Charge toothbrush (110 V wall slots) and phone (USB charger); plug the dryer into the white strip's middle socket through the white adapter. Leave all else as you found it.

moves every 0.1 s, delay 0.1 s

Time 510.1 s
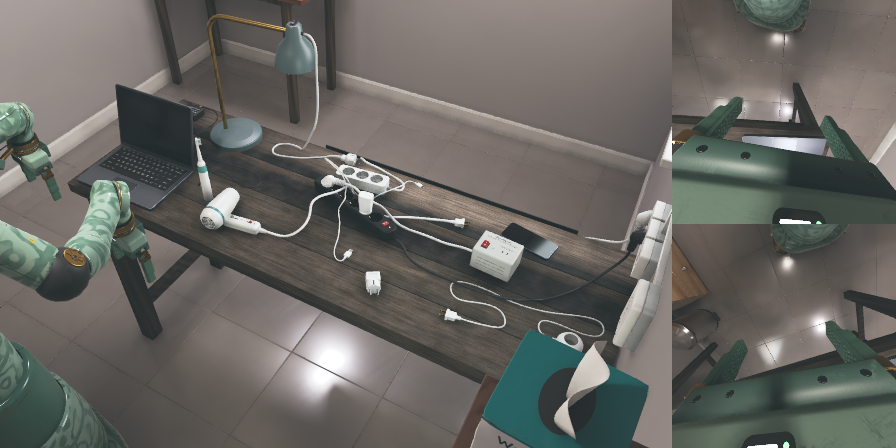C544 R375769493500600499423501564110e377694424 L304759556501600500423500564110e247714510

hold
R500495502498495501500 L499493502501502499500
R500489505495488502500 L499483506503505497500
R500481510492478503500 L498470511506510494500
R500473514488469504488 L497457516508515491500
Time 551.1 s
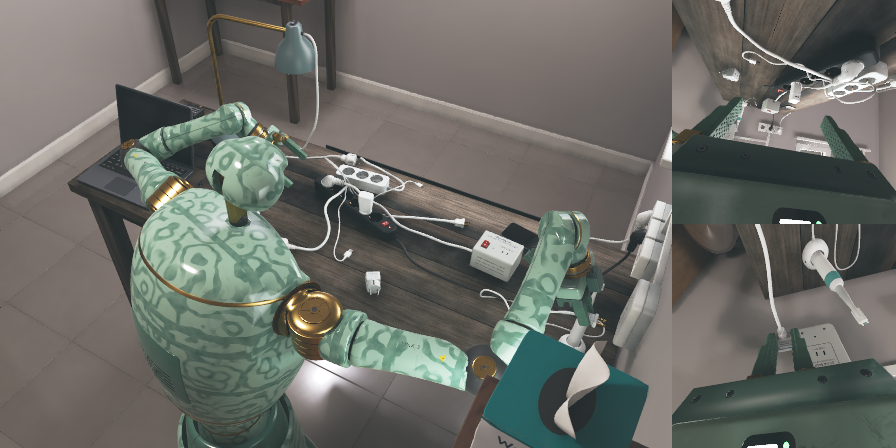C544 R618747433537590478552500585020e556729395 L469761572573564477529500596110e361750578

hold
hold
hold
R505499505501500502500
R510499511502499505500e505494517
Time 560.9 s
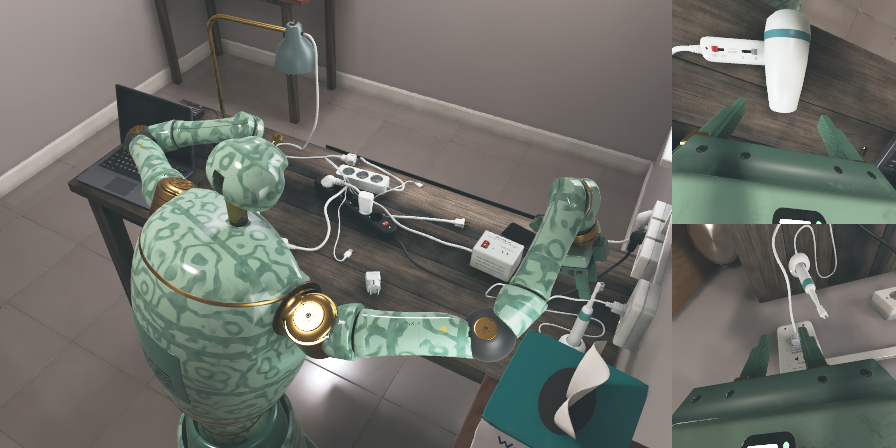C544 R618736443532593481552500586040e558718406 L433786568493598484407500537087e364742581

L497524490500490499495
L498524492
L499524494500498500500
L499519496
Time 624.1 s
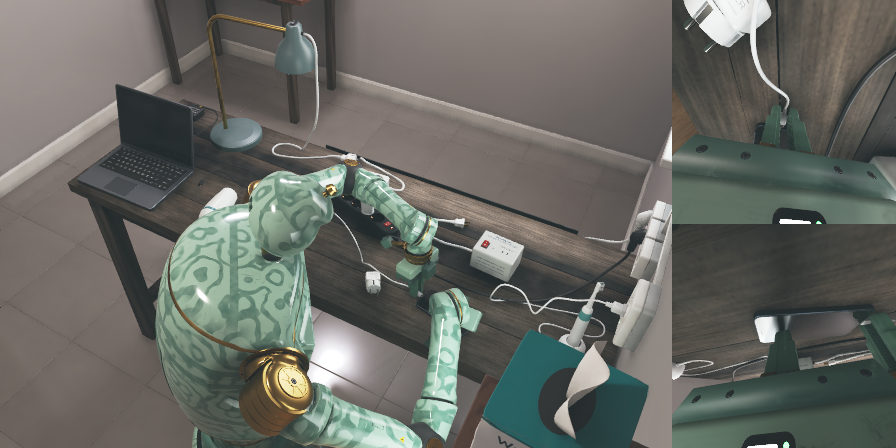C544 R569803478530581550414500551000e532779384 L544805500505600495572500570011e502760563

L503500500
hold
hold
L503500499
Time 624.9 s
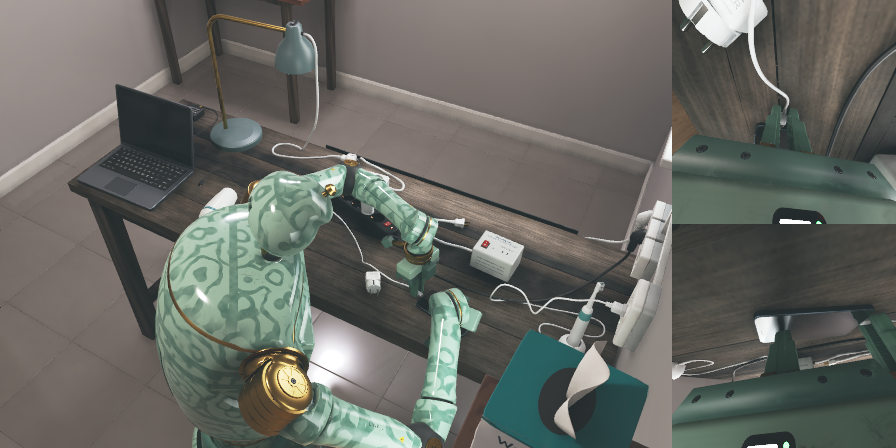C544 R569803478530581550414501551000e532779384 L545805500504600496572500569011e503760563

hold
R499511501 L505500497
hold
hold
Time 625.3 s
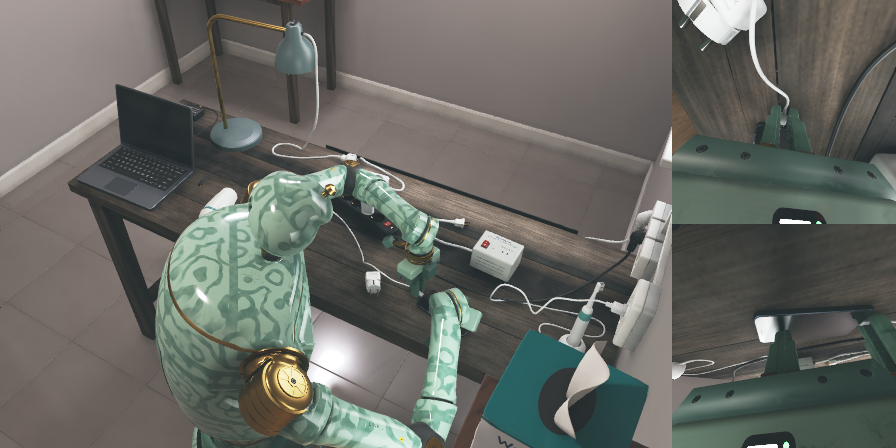C544 R569803478531581550414501551000e532779384 L545805500504600496572500569011e503760562

L504500496
hold
R499511501499500502500
hold
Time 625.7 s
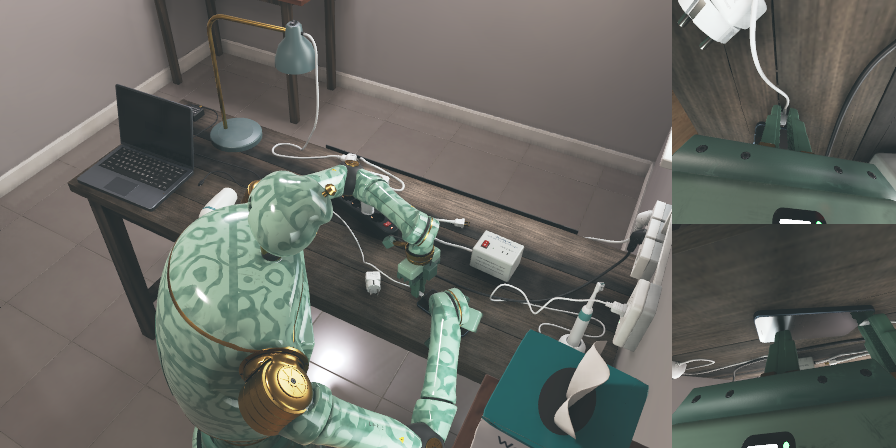C544 R570803478531581550414501551000e532779384 L545805500504600496572500569011e503760562

hold
hold
L505500496
hold
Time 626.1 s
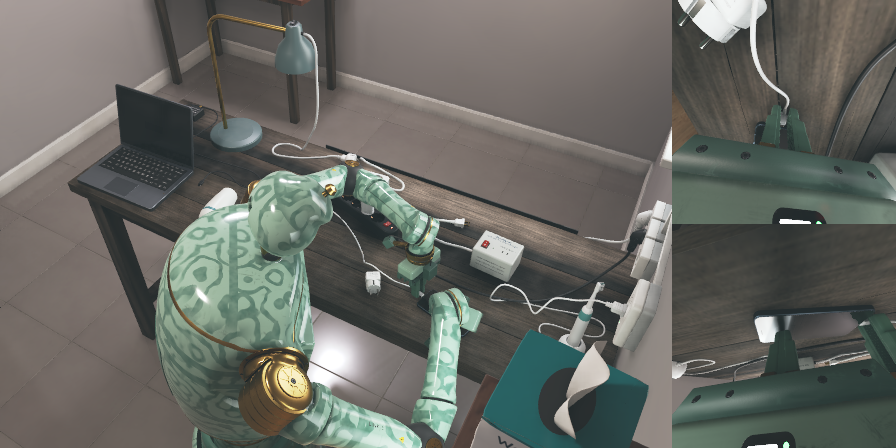C544 R570803478531581550414501552000e532779384 L545805500504600496572500569011e503760562

L505500495
hold
L505500495
hold
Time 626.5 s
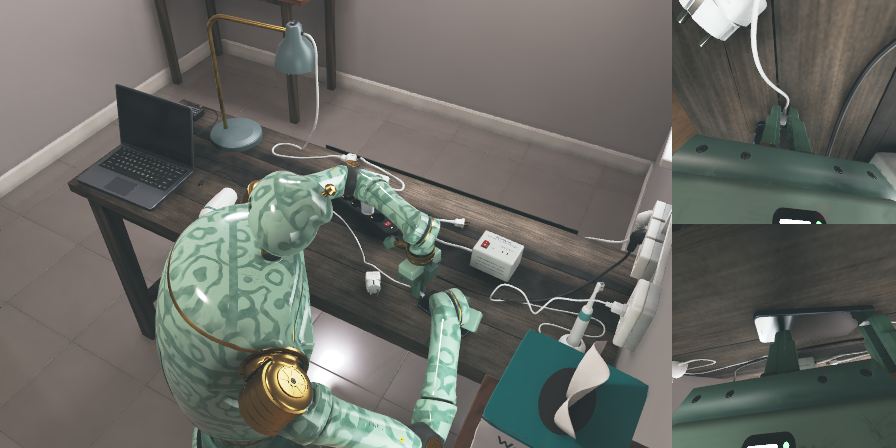C544 R570803478531581549415501552000e532779384 L546805500504600496572500569011e504760562

hold
hold
hold
L505500495
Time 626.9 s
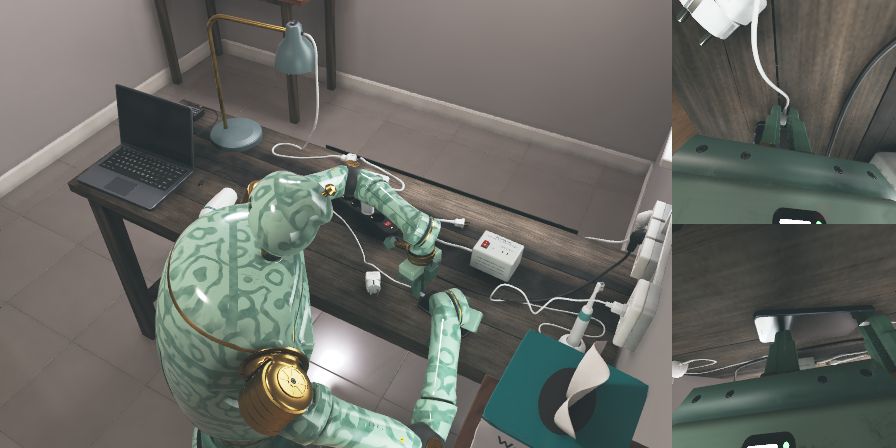C544 R570803477531581549415502552000e532779384 L546805500504600496572500569011e504760562

hold
hold
hold
L504500496498500498500
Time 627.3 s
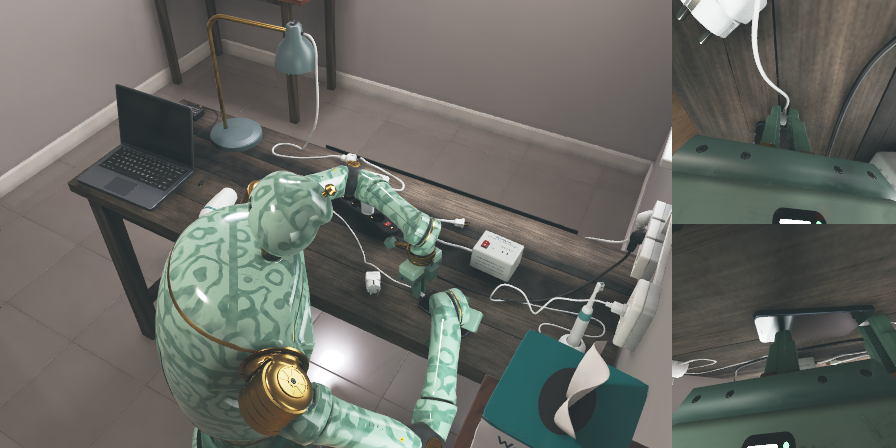C544 R570803477532581549415502552000e532779384 L546805499504600496572500569011e504759561

L505500495
L505500495497500497500
L506500494
L505500495497500497500
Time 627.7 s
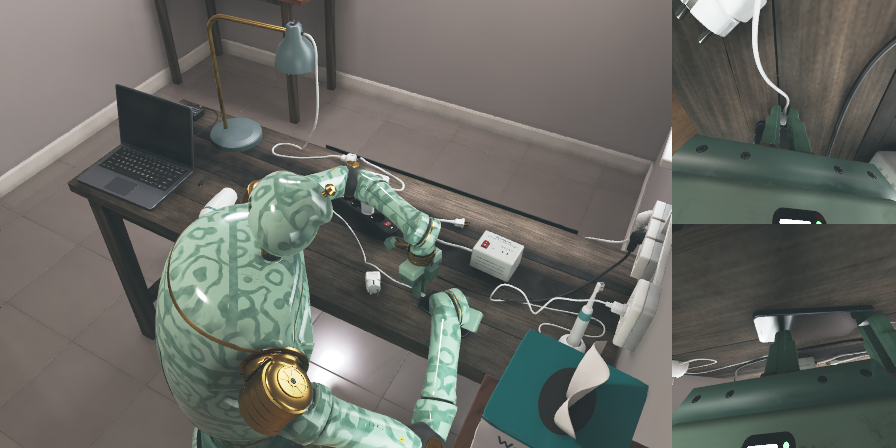C544 R570803477532581549415502552000e532779384 L546805499505600495572500569011e504760562

L505500495497500497500
L505500495497500497500
L506500494
hold
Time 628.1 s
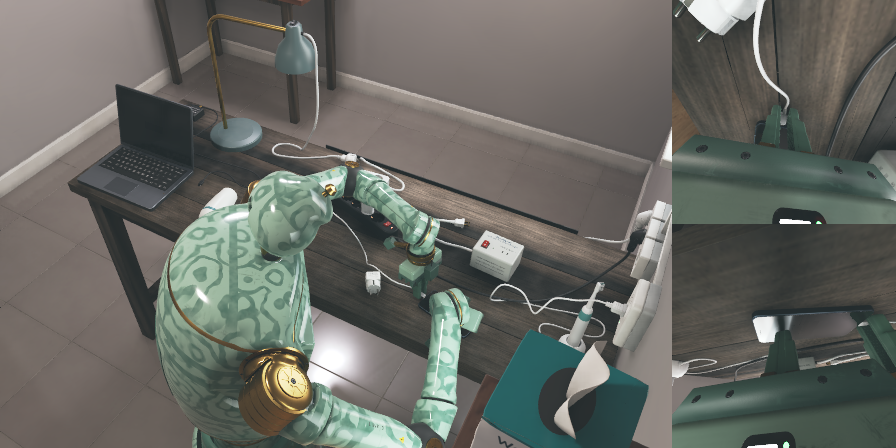C544 R570803477532581549415502552000e532779384 L547805499506600494572500569011e503760562

hold
L503501497
hold
hold
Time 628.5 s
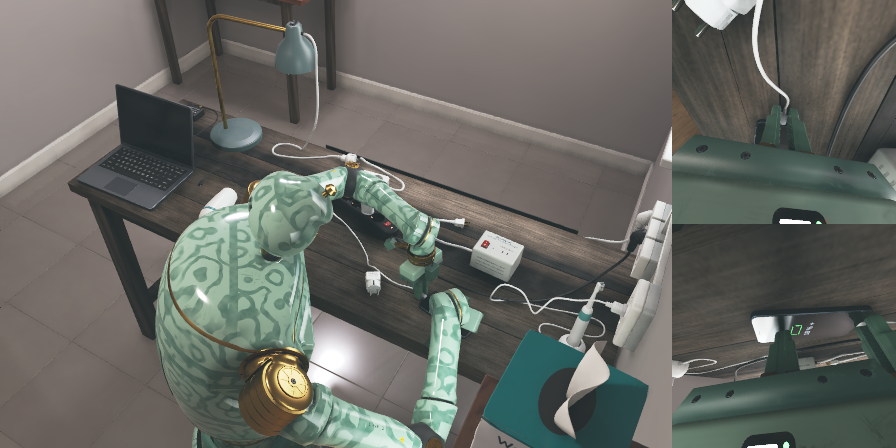C544 R570803477532581549415502552000e532779384 L547805498507600493572500569011e503761562

L502501498
L501501499498500499520
hold
L500501500
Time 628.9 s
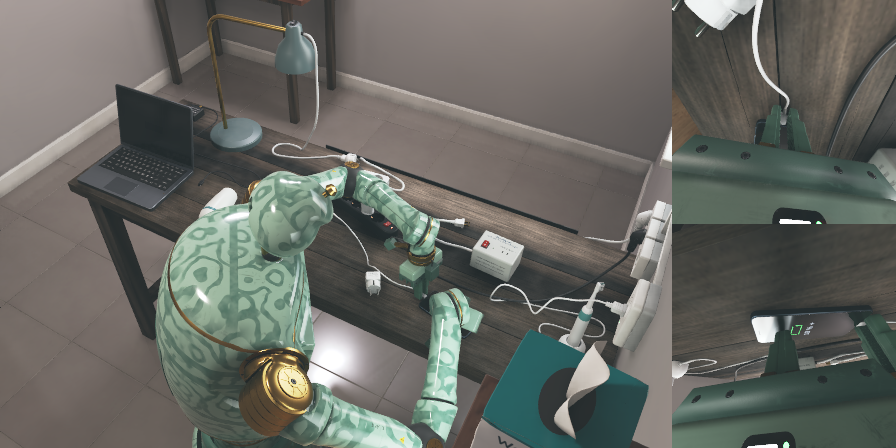C544 R570803477531581550415501552000e532779384 L547805498507599492572500569030e503761562

hold
hold
hold
R498503502 L499492501
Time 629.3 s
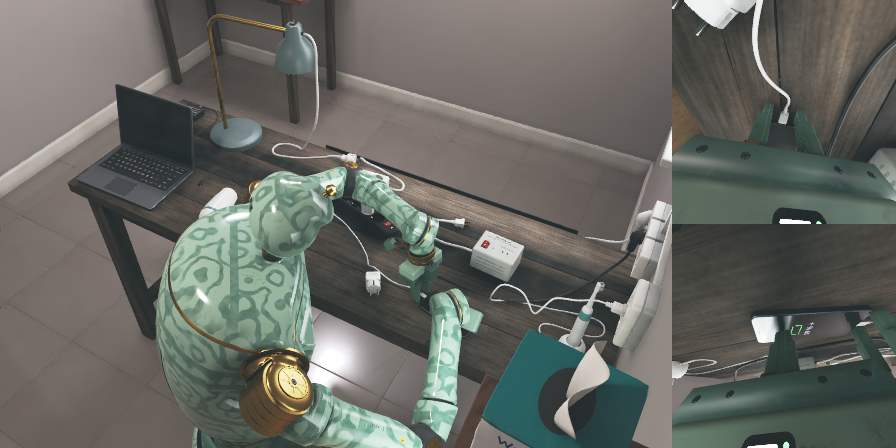C544 R570803477531581550415501552000e532779384 L547805498508599492572500569031e502761562

R498493501498500501500 L499482502
R499480501 L498471502
R501469499 L497466502
R501469499500501500500 L494464503499502499500
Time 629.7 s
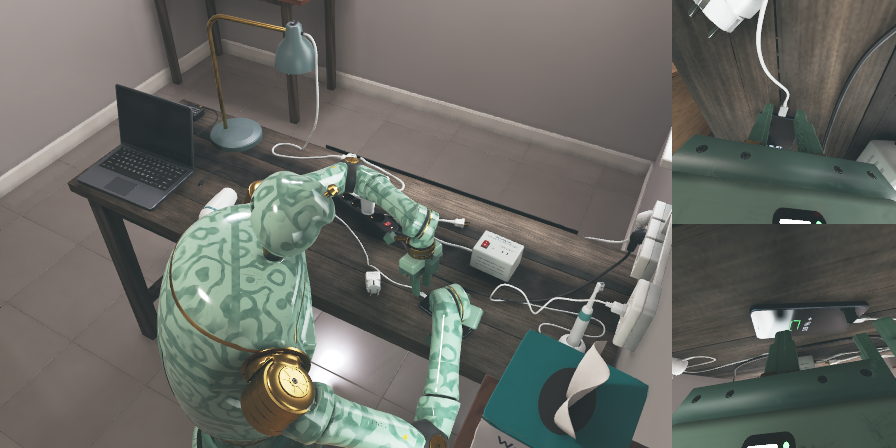C544 R570797478531582548415501552000e535774385 L547796499508599491572500569031e504754564

R501474499 L490468504496506497500
R500481500 L476478508490514494500
R499487500 L463488512484521490514
L454493515480525488500
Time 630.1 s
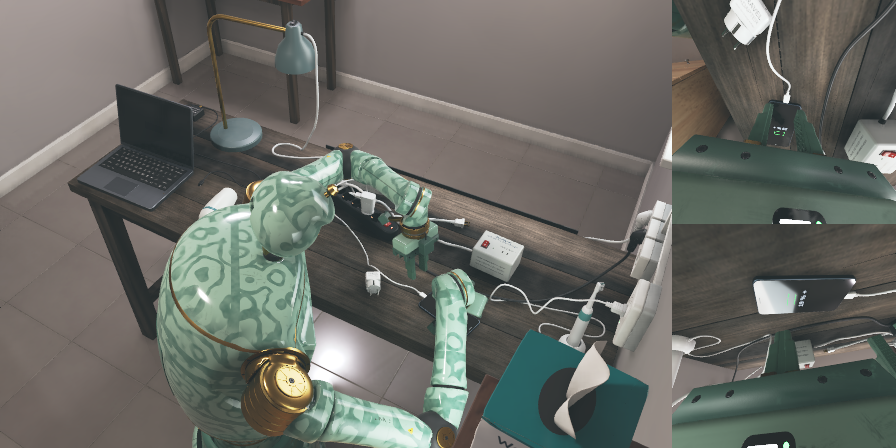C544 R570788477531582548415501553000e537769386 L540785501513597480581502559031e491752574

L453495515479527489539
L459503511479526491500
L468512507479525493500
R500500500 L479519503482521495500
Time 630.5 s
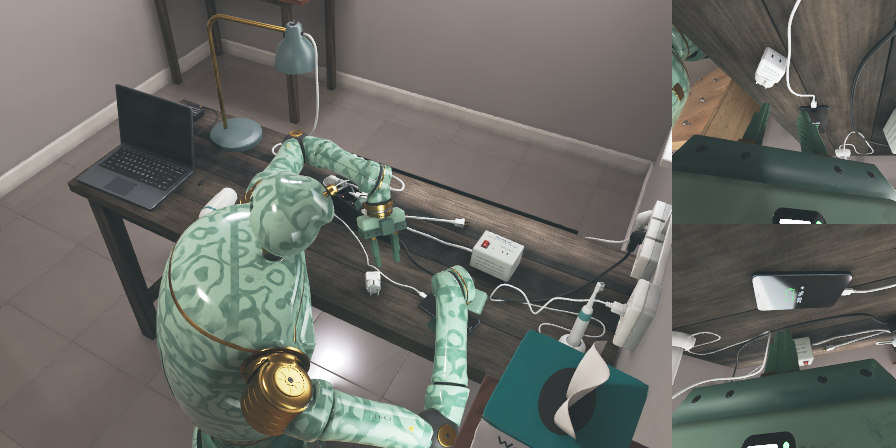C544 R570787478531582548415501553000e537769386 L522785507513584447597501525068e459745585

L488522502485516497500
L493519501489511499500
L496513500493507499500
L497506499
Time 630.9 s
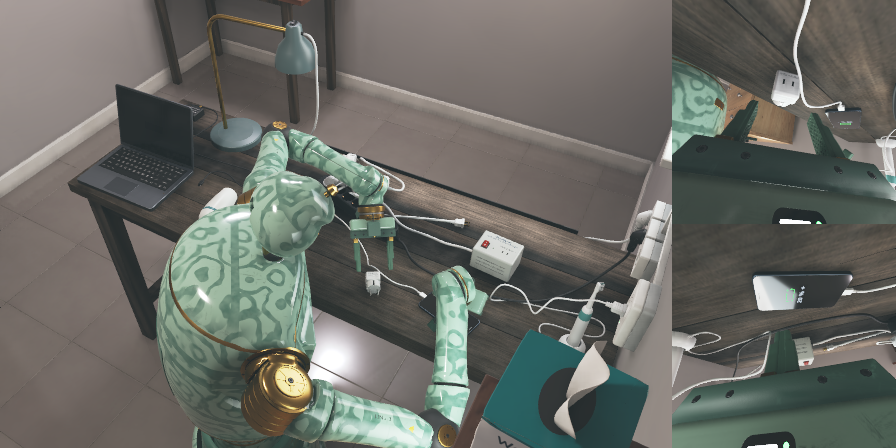C544 R570787478531582548415501553000e537769386 L518793508503572430600500504070e455744585

hold
L499500500
hold
hold
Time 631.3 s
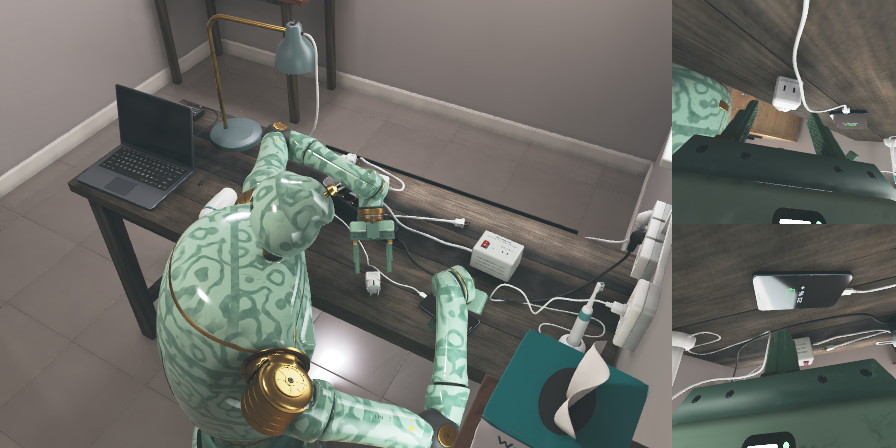C544 R570787478531582548415501553000e537769386 L517794508502571429600500502070e455744585

hold
hold
L499499499
hold
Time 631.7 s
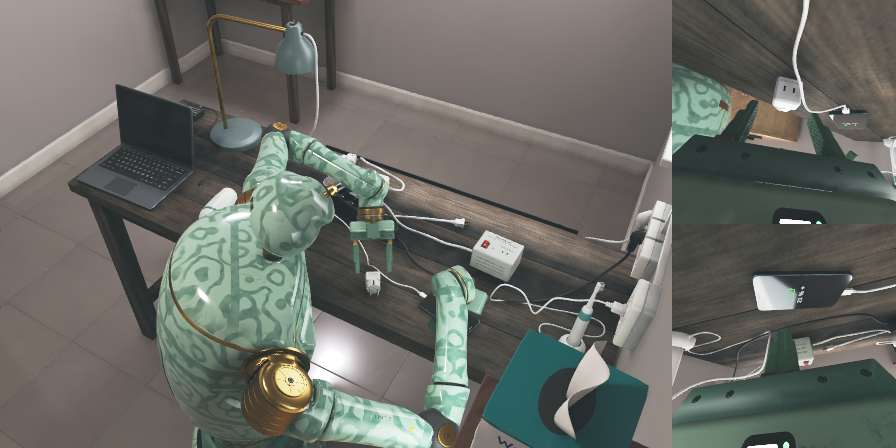C544 R570787478531582548415501553000e537769386 L517794508502571429600500502070e455744585

L499500500
hold
hold
L500499495500500501475
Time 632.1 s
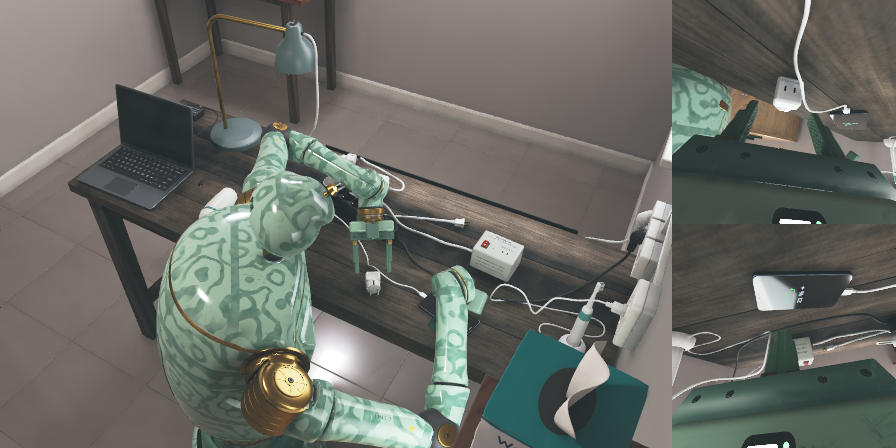C544 R570787478531582548415501553000e537769386 L517794508502571429600500502070e455744585

L501500490500499501500
L501502489
L500504493
L500505496
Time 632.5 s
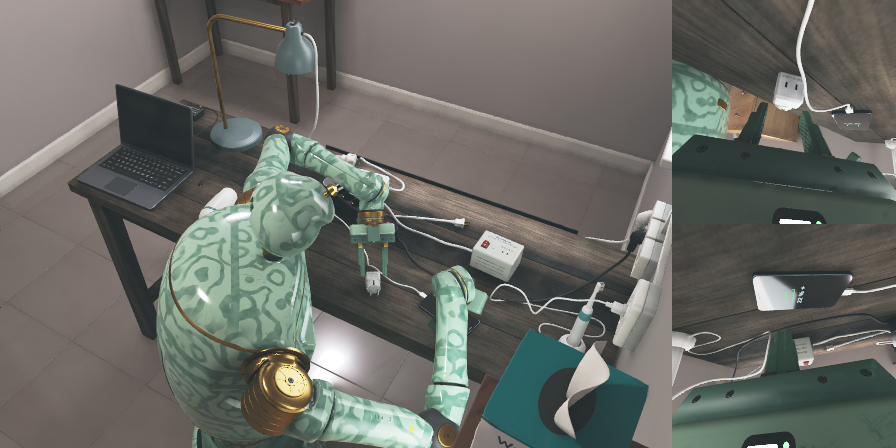C544 R570787478531582548415501553000e537769386 L517794505502571429600501503045e457748585

L499507498
L499510500
L499511501
L500510502
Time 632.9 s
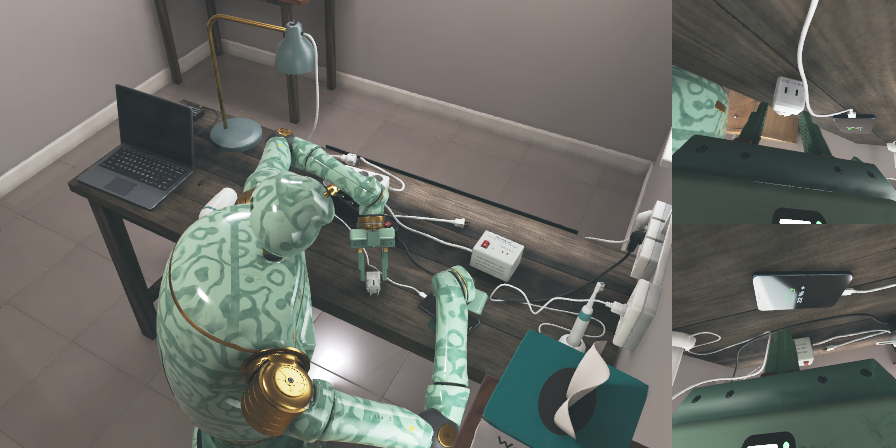C544 R570787478531582548415501553000e537769386 L517798504502571429600501503045e457749584

L500509504
L499507505
L499505507
L500503506
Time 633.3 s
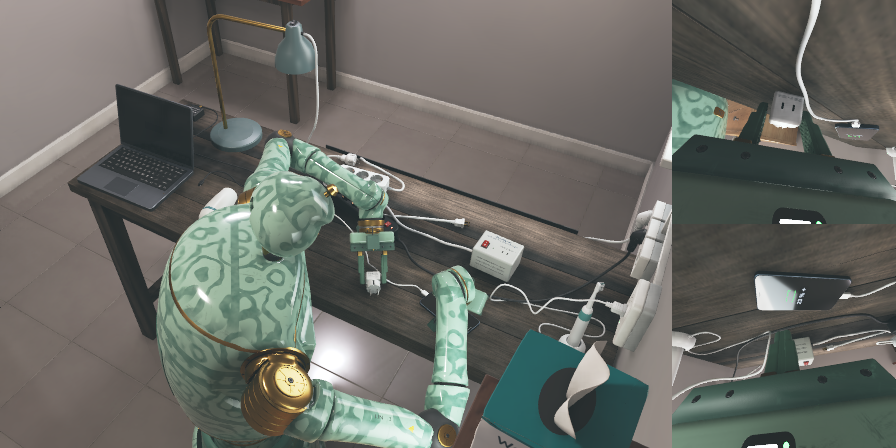C544 R570787478531582548415501553000e537769386 L517801506502571429600501503045e456749584

L500502505
hold
L499500501
hold
